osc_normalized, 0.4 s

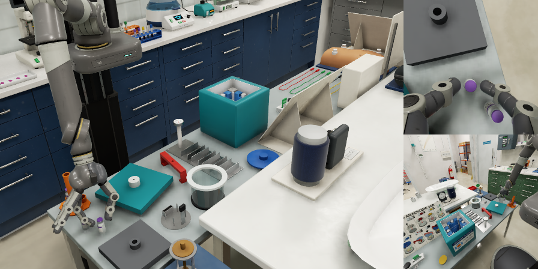R 606 -305 61, 44 -11 -89, -17 -98 3, 29, tips 0 -28 176, 30 125 157, 0 25 178, -30 125 157. Camera 1503 -564 868, -68 52 -52, 62 78 -4

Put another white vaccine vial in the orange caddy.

[-0.001, -0.001, -0.018, 0.000, 0.000, 0.000, 0.81, 0.000, -0.001, 0.000, 0.000, 0.000, 0.000, 0.000, 0.001, 0.001, 0.000, 0.000, 0.000]
